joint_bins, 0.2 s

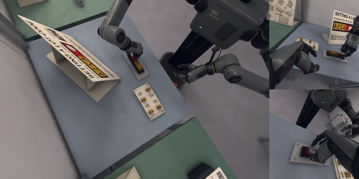R joints 95 75 -112 73 -36 94 48, 513 -301 62, 1 0 -100, -72 70 -1, 15, tips 14 24 123, 25 68 125, 6 44 64, -13 41 57. L joints 62 65 -50 122 -110 51 -88, 468 -44 121, -11 -72 -68, -99 1 15, 17, tips 16 -23 123, 26 -70 125, 6 -44 75, -13 -40 66. Torso joints 553. Base. Camera 879 -118 715, -29 -8 -95, -58 80 11

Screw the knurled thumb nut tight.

128 128 128 128 128 128 128 47 128 128 128 128 128 128 128 128 128 128 128 128 128 128 128 128 128 128 128 45 128 128 128 128 128 128 128 128 128 128 128 128 128 128 128 128
